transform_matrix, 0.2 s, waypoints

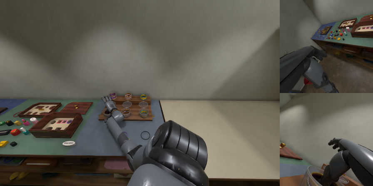R 698 -491 72, 79 -24 -56, 49 -30 82, 96, tips 17 -31 110, 31 125 111, 6 126 112, -20 125 109. L 537 274 382, 0 0 -100, -100 0 0, 96, tips 17 13 122, 29 -106 123, 6 -107 125, -18 -107 121. Base. Head -60 33. Camera 95 -77 643, 42 -73 -55, -87 -50 0
right matrix: 0.366 0.487 0.793 0.698 0.923 -0.298 -0.244 -0.491 0.117 0.821 -0.558 0.072; gripper: 0.096; thumb: 0.017 -0.031 0.110; index: 0.031 0.125 0.111; middle: 0.006 0.126 0.112; ring: -0.020 0.125 0.109
left matrix: 0.000 -1.000 0.000 0.537 -1.000 0.000 0.000 0.274 0.000 0.000 -1.000 0.382; gripper: 0.096; thumb: 0.017 0.013 0.122; index: 0.029 -0.106 0.123; middle: 0.006 -0.107 0.125; ring: -0.018 -0.107 0.121
base: 0.000 0.000 0.000
head: -1.048 0.578

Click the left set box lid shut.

right matrix: 0.365 0.435 0.823 0.707 0.924 -0.279 -0.262 -0.496 0.116 0.856 -0.504 0.074; thumb: 0.017 -0.032 0.110; index: 0.031 0.125 0.110; ring: -0.020 0.126 0.109
left matrix: 0.000 -1.000 0.000 0.537 -1.000 0.000 0.000 0.274 0.000 0.000 -1.000 0.383
